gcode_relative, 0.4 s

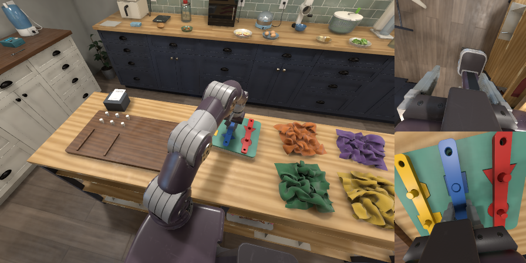R -112 -679 71, 0 -7 -100, -99 16 -1, 29. L 315 231 187, 0 0 -100, 0 -100 0, 94. Base. Head -78 51. Camera -45 -76 752, 13 -61 -78, -98 -21 0

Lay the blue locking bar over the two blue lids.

T1 G91 G1 X-0.7 Y-0.2 Z-8.4 A0.0 B0.0 C0.0 S20.1
